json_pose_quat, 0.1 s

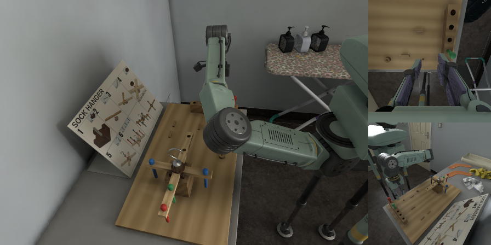R 547 -298 171, -1 1 -100, -20 -98 -1, 36. Base. Camera 600 451 757, 9 -71 -70, -100 -4 -9
{"arm": {"position": [0.547, -0.298, 0.171], "rotation": [0.004, -0.995, 0.103, 0.005], "gripper": 0.036}, "base": [0.000, 0.000, 0.000]}

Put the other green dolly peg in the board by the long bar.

{"arm": {"position": [0.539, -0.345, 0.166], "rotation": [0.000, -0.995, 0.103, 0.003]}}
